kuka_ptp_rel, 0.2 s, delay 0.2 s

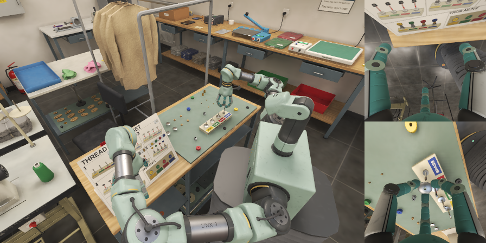R joints 111 95 -95 111 -135 134 52, 308 -534 913, 0 0 -100, -9 100 0, 26, tips 0 -21 147, 18 11 146, -18 10 146. L joints 114 37 -96 90 -113 121 -79, 516 213 1006, 0 0 -100, 0 -100 0, 142, tips 0 82 147, 71 -41 147, -71 -41 147. Torso joints 250. Base. Camera 181 517 1664, 29 -70 -66, -93 -36 -3

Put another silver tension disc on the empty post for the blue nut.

R: PTP_REL {A1 -0.19, A2 0.16, A3 0.02, A4 0.05, A5 0.10, A6 -0.30, A7 0.07}
R: GRIP(11.5)
L: PTP_REL {A1 0.03, A2 0.03, A3 0.02, A4 0.09, A5 0.00, A6 0.01, A7 0.06}
